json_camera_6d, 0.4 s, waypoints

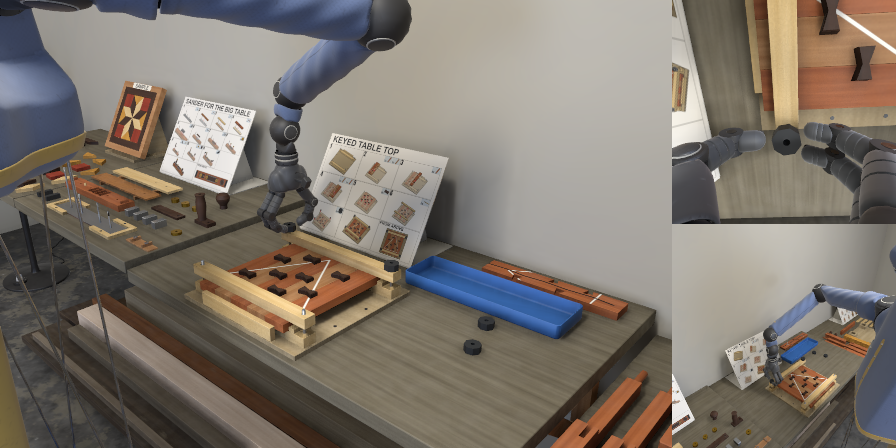R -120 8 1688, 3 93 37, -77 26 -58, 43, tips 0 -33 159, 15 32 160, -15 32 160. Base. Camera 724, -2 -93 -37
{"arm": {"position": [-0.120, 0.008, 1.688], "rotation": [0.639, 0.271, -0.720, -0.769, 0.260, -0.584], "gripper": 0.043, "thumb": [0.000, -0.033, 0.159], "index": [0.015, 0.032, 0.160], "middle": [-0.015, 0.032, 0.160]}, "base": [0.000, 0.000, 0.000]}

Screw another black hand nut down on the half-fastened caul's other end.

{"arm": {"position": [-0.121, 0.008, 1.690], "rotation": [0.990, 0.025, -0.135, -0.135, 0.378, -0.916], "gripper": 0.043, "thumb": [0.000, -0.033, 0.159], "index": [0.015, 0.033, 0.160], "middle": [-0.015, 0.033, 0.160]}, "base": [0.000, 0.000, 0.000]}
